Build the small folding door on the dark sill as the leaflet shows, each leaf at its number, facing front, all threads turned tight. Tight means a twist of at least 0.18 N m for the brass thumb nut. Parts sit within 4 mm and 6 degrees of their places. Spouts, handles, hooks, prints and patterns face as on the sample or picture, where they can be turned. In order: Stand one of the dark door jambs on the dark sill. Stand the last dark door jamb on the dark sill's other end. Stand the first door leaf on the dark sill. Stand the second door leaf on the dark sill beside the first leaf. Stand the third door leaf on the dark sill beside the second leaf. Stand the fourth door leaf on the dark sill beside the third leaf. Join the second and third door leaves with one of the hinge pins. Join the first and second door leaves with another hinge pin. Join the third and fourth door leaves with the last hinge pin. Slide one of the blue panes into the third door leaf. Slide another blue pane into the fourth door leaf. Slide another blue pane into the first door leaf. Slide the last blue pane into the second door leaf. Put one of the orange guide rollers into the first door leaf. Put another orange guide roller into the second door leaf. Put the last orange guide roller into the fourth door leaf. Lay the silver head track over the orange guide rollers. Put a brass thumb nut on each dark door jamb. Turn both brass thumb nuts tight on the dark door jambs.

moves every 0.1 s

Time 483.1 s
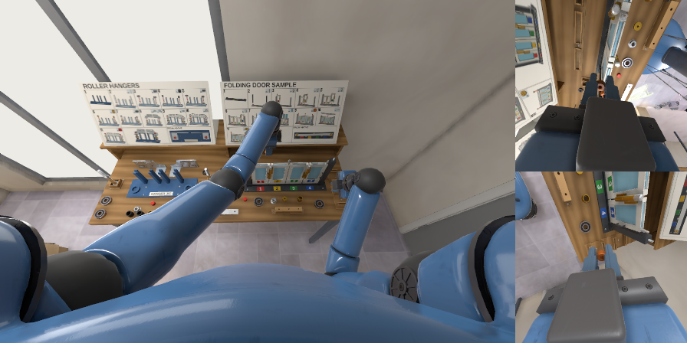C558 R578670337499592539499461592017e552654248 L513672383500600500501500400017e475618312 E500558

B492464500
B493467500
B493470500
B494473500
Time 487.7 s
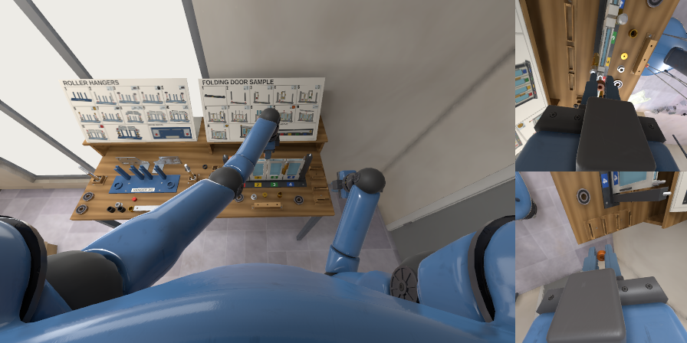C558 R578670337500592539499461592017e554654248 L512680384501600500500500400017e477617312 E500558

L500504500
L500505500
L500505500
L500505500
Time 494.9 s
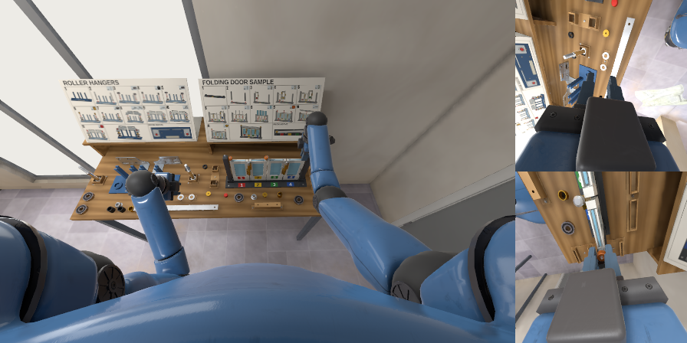C558 R557685384500600500500500600017e555632305 L419670336500592539500539408027e445654248 E500558

hold
hold
R500500500500500500510 L500500500500500500515
R500500500500500500509
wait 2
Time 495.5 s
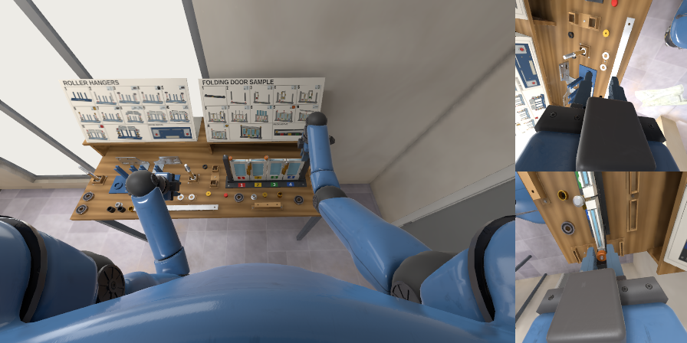C558 R557685385500600500500500600026e555632305 L419670336500592539500539408040e445654248 E500558

hold
hold
L499500500
R500495499 L496503500499500500500
R500489499 L491507500
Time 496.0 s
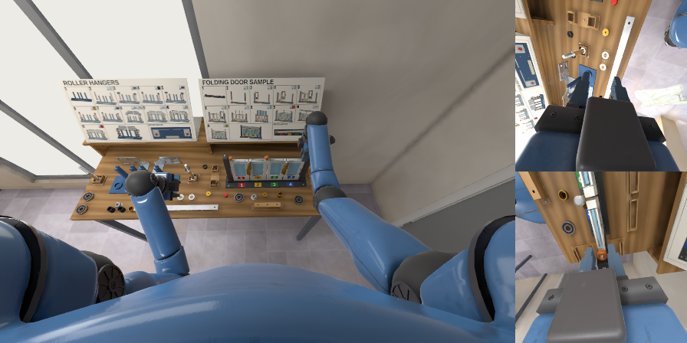C558 R557684384500600500500500600026e555632305 L418671336500592538500538408042e444654248 E500558

R500481500501502500500 L483514501497499500500
R500475500501505501500 L475521502495499500500
R500478499502508502500 L468527502494500500500
R501485496502509502500 L463532502493500500500
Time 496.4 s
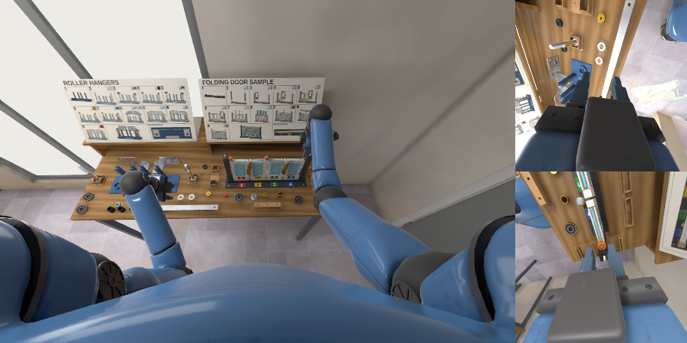C558 R557675384498600503509497600026e555632305 L406681337500595531501531405042e442654252 E500558

R505491489502511502500 L462533502492500500500
R508494482503513503500 L462533502492500500500
R511495475505516504500 L461532502492500500500
R514495469505519504500 L461532502493500501500
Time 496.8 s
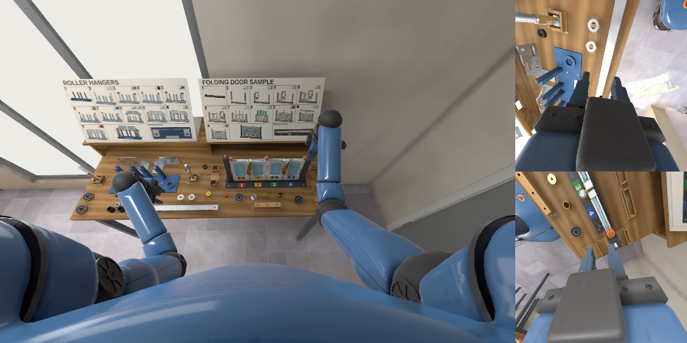C558 R561672375495599510531492595026e557639296 L389696338501598519500519402042e435652261 E500558

R515495466505521504500 L461532502493499501500
R515494466505522505500 L462532502492499500500
R515494466506522505500 L462532503493500500500
R516495466505522504500 L462532503493500501500
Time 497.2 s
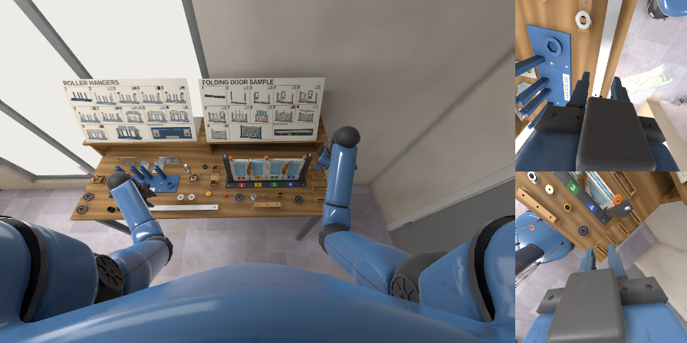C558 R567669360493598521561488578026e559647280 L372711339501600508501508400042e424648272 E500558

R516495467505522504500 L466528502493500501500
R516495467505522505500 L471523502494500501500
R516495466505522505500 L480516502
R516494467505521504500 L489509501498500501500
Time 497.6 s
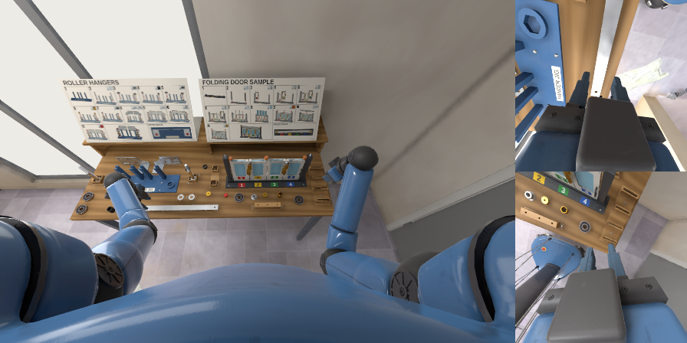C558 R574667345495595531584487552026e559652263 L361720340500600501501501400042e413640282 E500558

R514496472505518504500 L495503500
R511500479504515503500 L499500500
R507504487503513502500
R505508492503511502500
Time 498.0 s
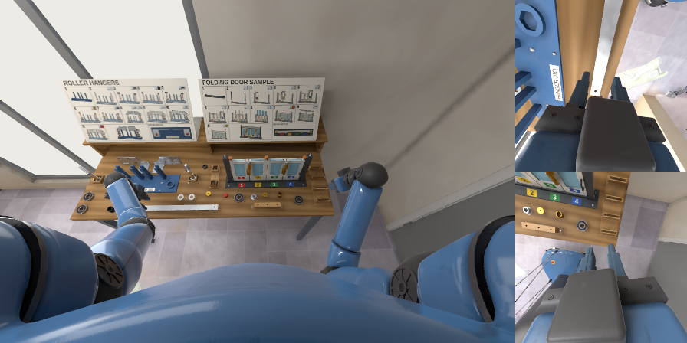C558 R578667337499593538594489531026e556654252 L360720340500600500501500400042e411639284 E500558

R503509497502508502500
R501508499501505501500 L500500500
R500505500
R500502499500501500500
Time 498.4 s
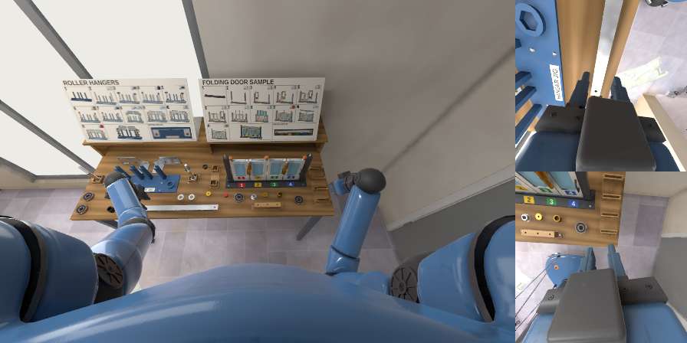C558 R579670336500592539596490525026e554654248 L360720340500600500501500400042e412639283 E500558

hold
hold
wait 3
L505501500
L511502500
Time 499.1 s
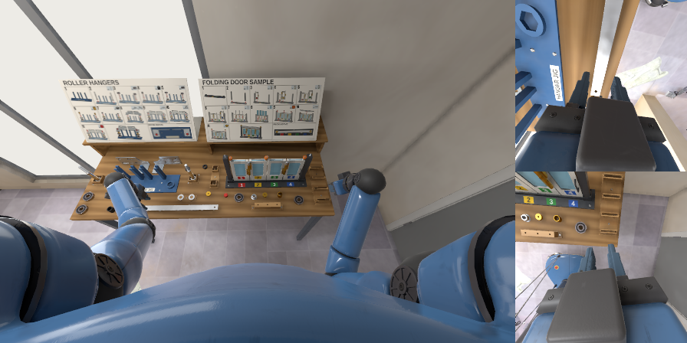C558 R579670336500592539596490524026e554654248 L361721340500600500501500400042e412639283 E500558

L520505500
L529508500
L538510501
L543511501
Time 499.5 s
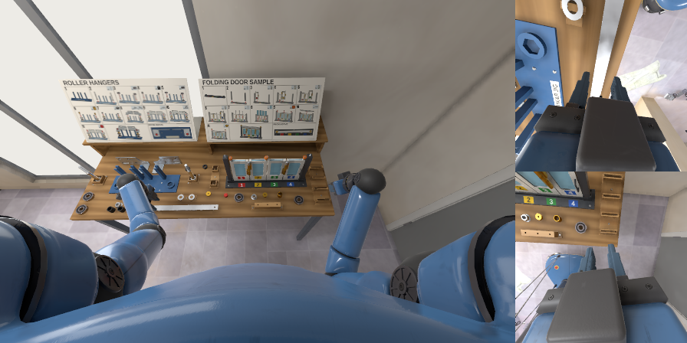C558 R579670336500592539596490524026e554654248 L373724340500600500501500400042e420644279 E500558

L543511501
L539511501
L530512501
L520515500
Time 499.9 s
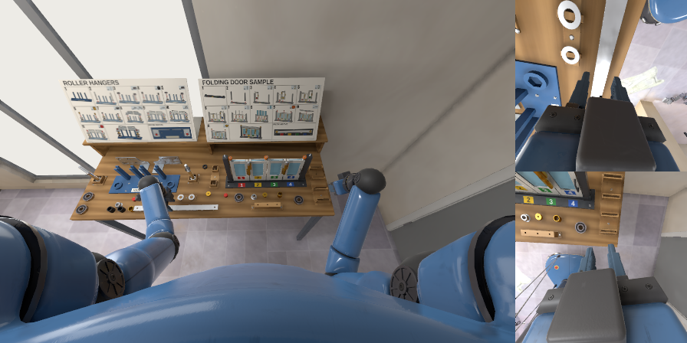C558 R579670336500592539596490524026e554654248 L389729341499600500501500400042e428648275 E500558

L510520500
L504523500
L501518500
L500512500
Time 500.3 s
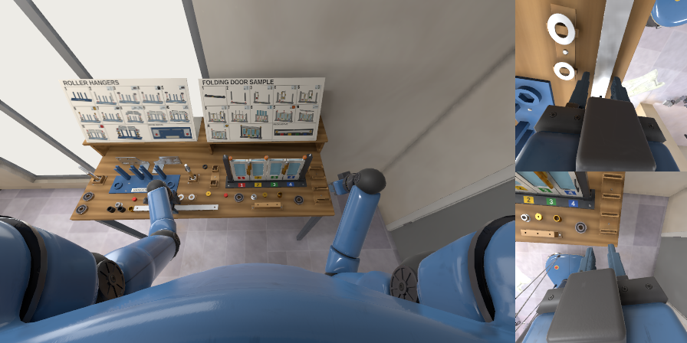C558 R579670336500592539596490524026e554654248 L393738341500600500501500400042e428647277 E500558

L500506500
hold
hold
hold
hold
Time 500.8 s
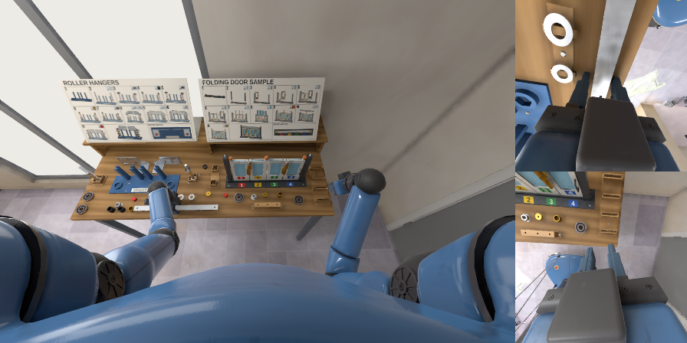C558 R579670336500592539596490524026e554654248 L392739341500600500501500400042e428647277 E500558

hold
L500500500500501500460
L500500500500501500460
L500499500500500500460
hold
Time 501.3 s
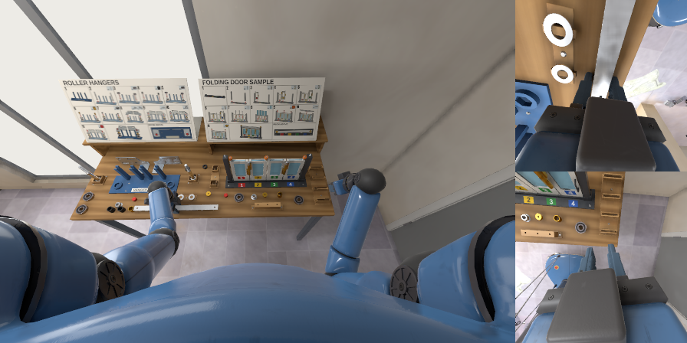C558 R579670336500592539596490524026e554654248 L392739341500600500500500400028e428647277 E500558

L500500499500500500466
hold
L500497500
L500491500
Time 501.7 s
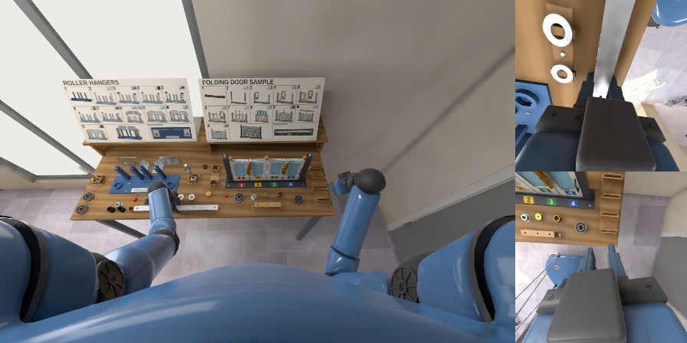C558 R579670336500592539596490524026e554654248 L393739340500600500500500400028e428647277 E500558

L499481501
L500471500
L505468500
L512469502
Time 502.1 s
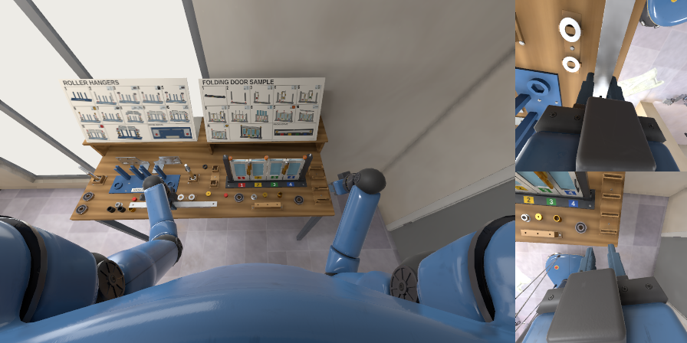C558 R579670336500592539596490524026e554654248 L394727341500600500500500400028e431649273 E500558

L523474505
L534479509500500499500
L542481512
L546480513
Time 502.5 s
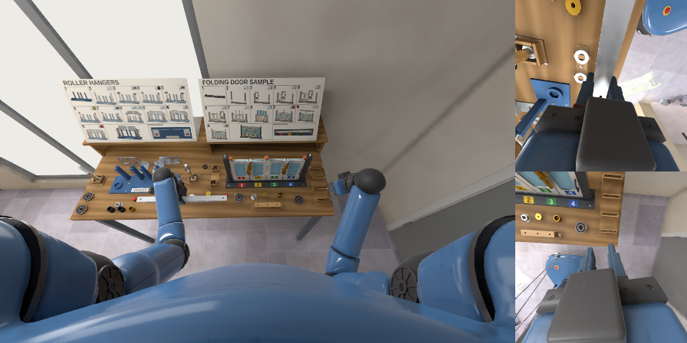C558 R579670336500592539596490524026e554654248 L409717345500600500500500400028e436650270 E500558

L549480512
L549480512
L549479513
L549479513
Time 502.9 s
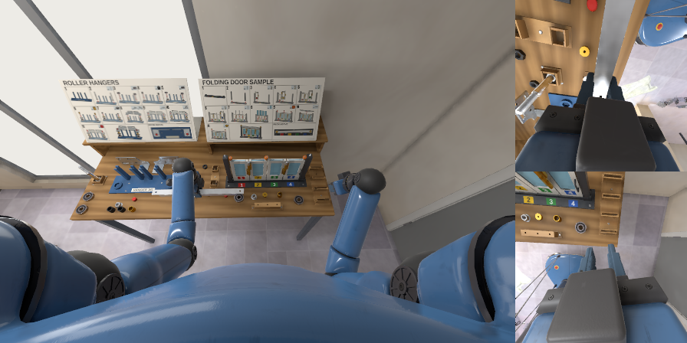C558 R579670336500592539596490524026e554654248 L431708350500600500500500400028e441651271 E500558

L549479513
L549480514
L549480514
L549479513
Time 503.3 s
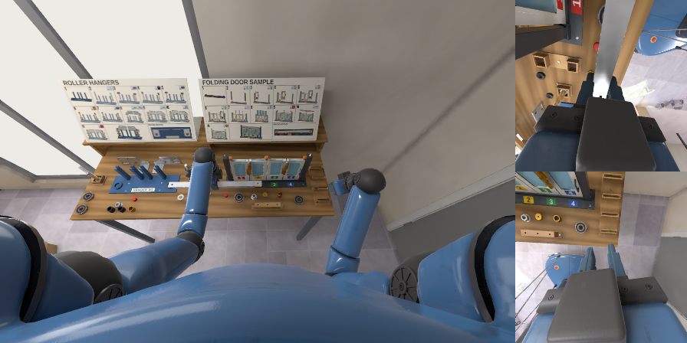C558 R579670336500592539596490524026e554654248 L453700356500600500500500400028e447649275 E500558

L549479512
L549479513
L549479513
L549479513
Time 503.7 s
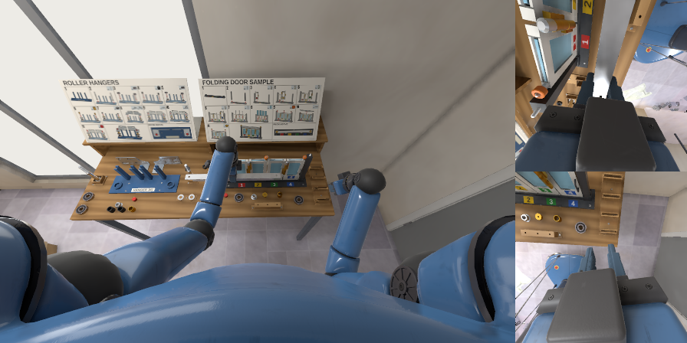C558 R579670336500592539596490524026e554654248 L475691361500600500500500400028e454646284 E500558

L548479513
L548479513
L548479512
L548479512
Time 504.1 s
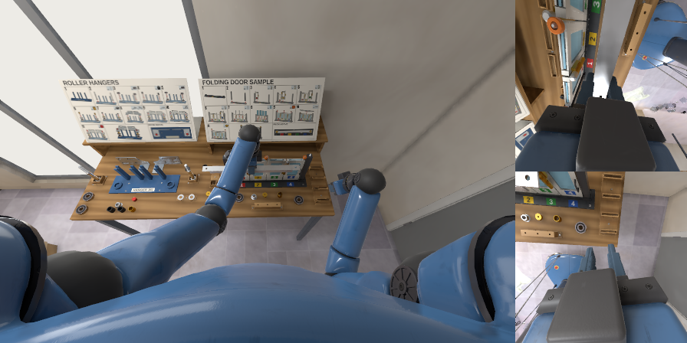C558 R579670336500592539596490524026e554654248 L496682367500600500500500400028e464639293 E500558

L545480512
L538483512
L528487516
L517491523
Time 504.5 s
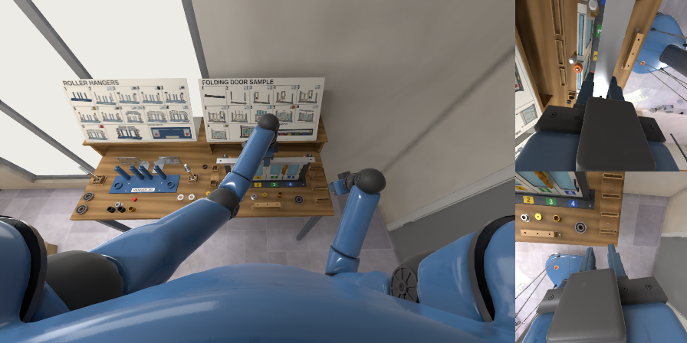C558 R579670336500592539596490524026e554654248 L511676374500600500500500400028e474629302 E500558

L508495526
L502499525
L500502519
L499505510
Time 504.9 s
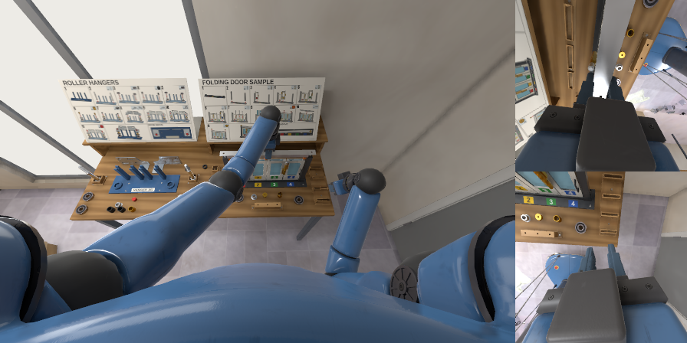C558 R579670336500592539596490524026e554654247 L513677383500600500500500400028e477619310 E500558

L499505503
R500499499
hold
hold
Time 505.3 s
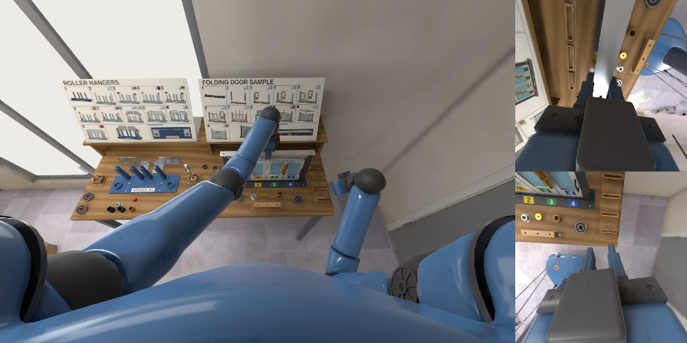C558 R579670336500592539596490524026e554654248 L512678384501600500500500400028e477618311 E500558

hold
hold
L500499500
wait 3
L501500500500500501500
